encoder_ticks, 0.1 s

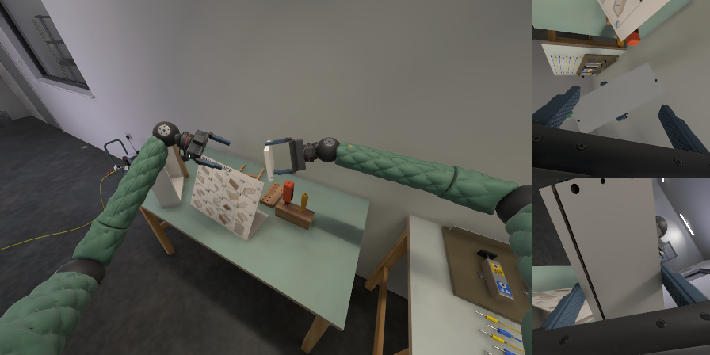R joints 72 50 -80 109 -30 33 -144, 736 -21 424, -1 99 -17, 35 16 92, 100. L joints 38 34 -19 103 103 -83 -67, 774 163 420, 0 -91 -40, 94 -14 32, 110. Torso joints 831. Base. Camera 152 0 802, 78 0 -62, 0 -100 0
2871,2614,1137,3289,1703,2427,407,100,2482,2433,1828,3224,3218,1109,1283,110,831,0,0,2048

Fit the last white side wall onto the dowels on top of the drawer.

2843,2587,1188,3258,1773,2434,418,90,2477,2391,1840,3201,3220,1132,1176,110,830,0,0,2048
